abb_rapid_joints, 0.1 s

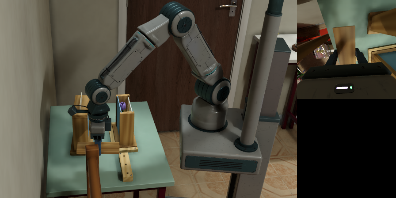R joints -40 29 -7 105 5 46 23, 471 278 122, 1 0 -100, 13 -99 0, 55. Torso joints 495. Camera 264 1414 993, 3 -86 -50, -100 -6 5
MoveAbsJ [-39.8,28.9,-7.3,105.0,4.7,46.0,22.9], vmax, fine, tool0;
g_MoveTo 55.2;
Set_torso [495.1];

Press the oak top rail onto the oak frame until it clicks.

MoveAbsJ [-41.0,22.3,-7.8,106.1,3.6,51.5,24.8], vmax, fine, tool0;
g_MoveTo 45.2;
